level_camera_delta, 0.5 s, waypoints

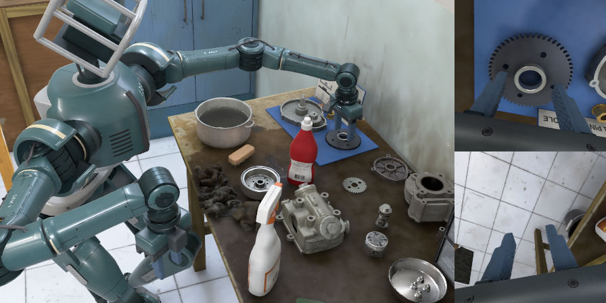R -119 823 686, 1 100 -1, 61 0 80, 40. L 377 958 1344, 9 99 4, -43 0 90, 58. Base. Camera 1001, 0 61 79, 100 0 0

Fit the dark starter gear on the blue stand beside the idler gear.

L500513500500500500500 B500500500
